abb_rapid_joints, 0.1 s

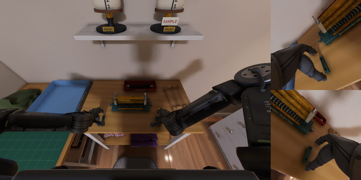R joints 98 37 -141 140 22 -78 130, 367 -149 43, 0 0 -100, 100 -10 0, 75, tips 12 -4 105, 20 83 106, 5 83 106, -8 34 55, -18 33 50. L joints 85 66 -127 141 15 -70 103, 371 221 43, 0 0 -100, -100 -9 0, 74, tips 13 4 104, 20 -83 105, 5 -83 105, -8 -33 56, -18 -33 50. Torso joints 720. Base. Head 0 49. Camera 131 1 587, 66 0 -75, 0 -100 0
T_ROB_R: MoveAbsJ [98.2,37.0,-141.2,139.9,21.7,-77.5,129.8], vmax, fine, tool0;
T_ROB_R: g_MoveTo 74.7;
T_ROB_R: Set_thumb [12.0,-4.3,104.8];
T_ROB_R: Set_index [19.7,83.1,105.7];
T_ROB_R: Set_middle [5.0,83.0,105.6];
T_ROB_R: Set_ring [-7.9,34.0,55.3];
T_ROB_R: Set_little [-17.5,33.1,49.7];
T_ROB_L: MoveAbsJ [85.2,66.1,-126.7,140.5,15.3,-70.2,102.6], vmax, fine, tool0;
T_ROB_L: g_MoveTo 74.4;
T_ROB_L: Set_thumb [12.5,4.3,104.0];
T_ROB_L: Set_index [20.3,-82.6,105.1];
T_ROB_L: Set_middle [5.3,-82.7,104.7];
T_ROB_L: Set_ring [-8.4,-33.4,55.6];
T_ROB_L: Set_little [-18.0,-33.1,50.0];
Set_torso [720.1];
Set_base [0.0,0.0,0.0];
Set_head [0.1,48.8];

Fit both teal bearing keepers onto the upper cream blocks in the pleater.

T_ROB_R: MoveAbsJ [97.9,36.8,-141.2,139.7,21.6,-77.5,129.9], vmax, fine, tool0;
T_ROB_R: g_MoveTo 74.3;
T_ROB_R: Set_thumb [12.1,-4.2,104.8];
T_ROB_R: Set_index [19.7,83.0,105.7];
T_ROB_R: Set_middle [4.9,83.1,105.6];
T_ROB_R: Set_ring [-7.9,34.1,55.4];
T_ROB_R: Set_little [-17.4,33.1,49.6];
T_ROB_L: MoveAbsJ [84.9,66.1,-126.9,140.3,14.5,-69.9,102.6], vmax, fine, tool0;
T_ROB_L: g_MoveTo 74.0;
T_ROB_L: Set_thumb [12.6,4.9,104.0];
T_ROB_L: Set_index [20.2,-82.8,105.1];
T_ROB_L: Set_middle [5.2,-82.1,104.6];
T_ROB_L: Set_ring [-8.4,-33.8,55.2];
T_ROB_L: Set_little [-17.8,-33.1,50.1];
Set_base [0.2,0.0,0.0];
Set_head [0.2,48.8];
